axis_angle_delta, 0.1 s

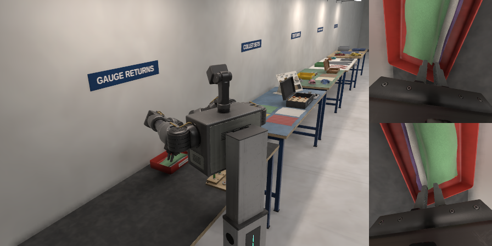R 665 -150 82, 27 11 -96, 89 35 29, 16. L 594 35 83, 27 11 -96, -89 -34 -29, 16. Base. Camera -934 844 985, 80 -49 -34, -54 -84 -5

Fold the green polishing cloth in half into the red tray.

right position: -1.2 -0.4 3.8; rotation: -0.55 0.84 0.03 1.8
left position: -1.1 -0.4 3.7; rotation: -0.27 0.96 0.00 1.8
base: 0.0 0.0 0.0
